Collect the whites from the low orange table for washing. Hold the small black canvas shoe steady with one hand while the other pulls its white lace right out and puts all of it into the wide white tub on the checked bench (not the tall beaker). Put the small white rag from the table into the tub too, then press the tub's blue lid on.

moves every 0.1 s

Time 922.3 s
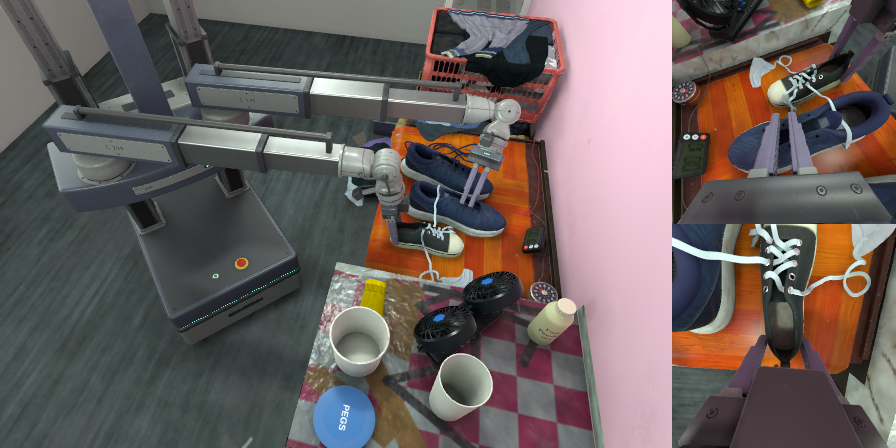C553 R541722413520598495475500403049e503661421 L585706425466571438414503550011e581661467

hold
hold
L498494499499499503510
L496491497497499505500
L489492489500498507500
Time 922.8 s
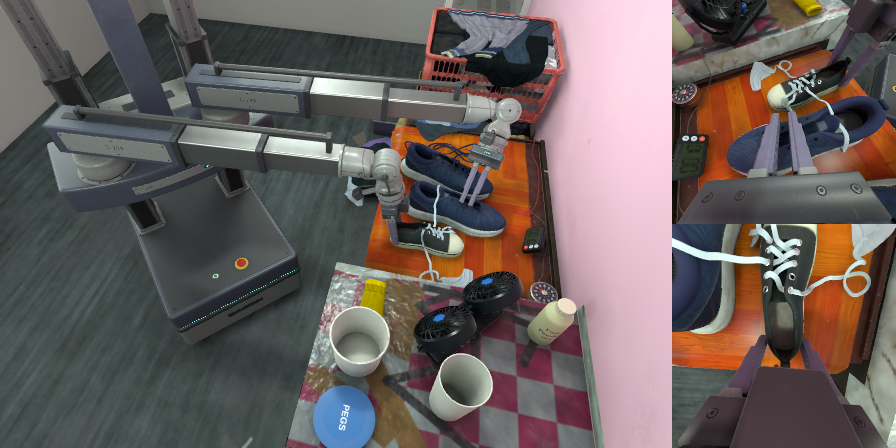C553 R541722413520598494475500403049e503661421 L584704424464568436413500549012e582661468

L480498481504498508500
L472505474510498508500
L470509472512498506500
L475509476511499504500
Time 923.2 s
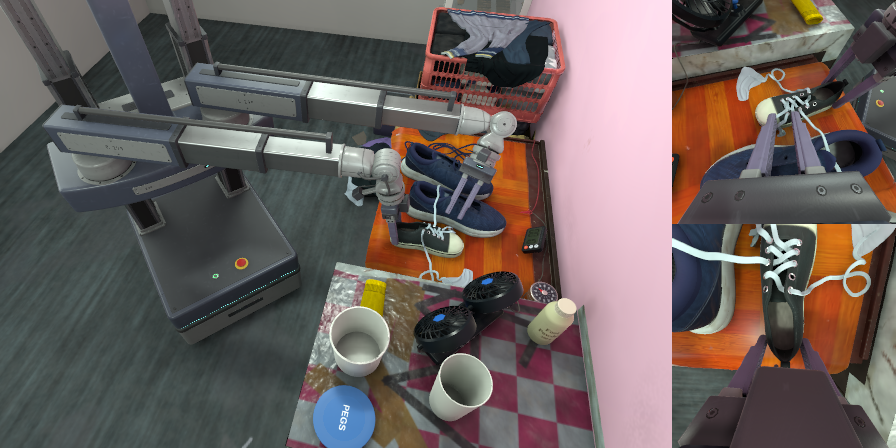C553 R541722413520598495475500403049e503661421 L574706414459572444412485546021e576661457

L482507483508499502500
L491503492505500501500
L496500497502500500500
hold
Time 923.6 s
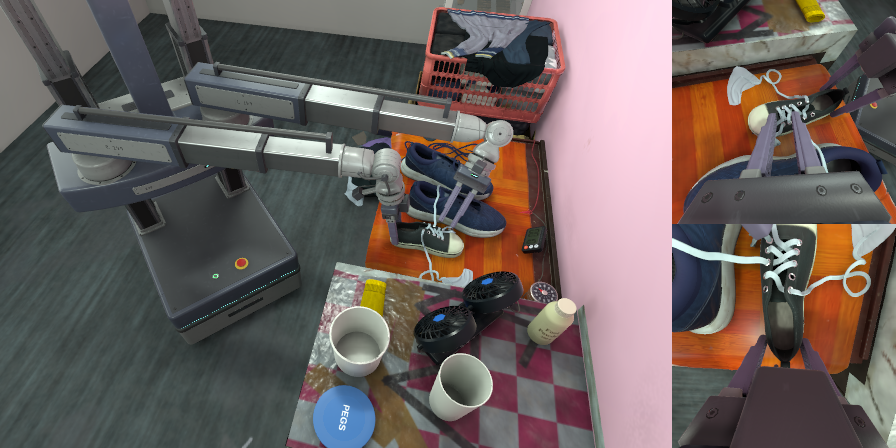C553 R541722413520598494475500403049e503661421 L570708411458574448412482545021e572661450

hold
L499500499500502499491
L498502497501504497500
L496505495502507495500
